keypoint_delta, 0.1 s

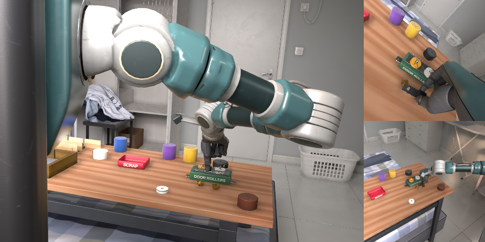R 104 345 1016, 2 100 8, 23 -8 97, 0, tips 15 38 125, 17 59 125, 6 44 64, -10 41 57, -21 41 52. Camera 432, 1 20 98, 100 -6 0

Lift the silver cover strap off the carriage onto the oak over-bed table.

R494538477499500493501499502t501511497i501491497m500501498r500500500l500501499
